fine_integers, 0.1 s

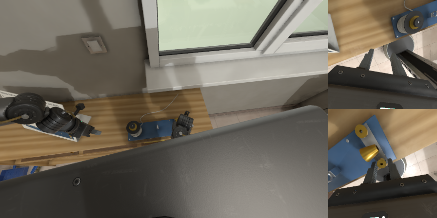R 310 -170 48, 7 -1 -100, -39 -92 -2, 29. L 370 289 230, 5 -19 -98, -62 -78 12, 46. Base. Camera 110 -15 848, 43 -10 -90, -24 -97 0
31034,-17045,4832,-30710,6286,-1104,2901,36980,28926,22999,28069,-9633,1642,4577,0,0,0

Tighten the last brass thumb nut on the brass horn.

31235,-17085,5824,-30869,5342,-1100,3801,36994,28937,22993,28068,-9633,1641,4577,-5,-1,-1
